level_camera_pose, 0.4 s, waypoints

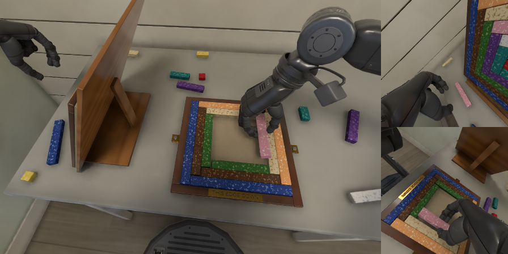R 167 378 234, 33 93 -14, -94 34 7, 18, tips 15 30 124, 24 63 126, 6 63 125, -10 42 56, -22 42 51. L -360 287 362, 0 100 1, -28 1 -96, 34, tips 15 -22 125, 24 -72 126, 6 -72 126, -10 -40 66, -21 -38 59. Base. Head 6 47. Camera 1241, -1 84 54, 100 2 0
R542594308533593486406534507018t500500500i500500500m500500500r500500500l500500500 L410572340500600501472501404034t500500500i500500500m500500500r500500500l500500500 B500500500 E500500

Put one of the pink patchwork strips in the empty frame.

R542596308533593485406534506003t501510497i499495498m500495498l500500501 Lr500500499l501500499
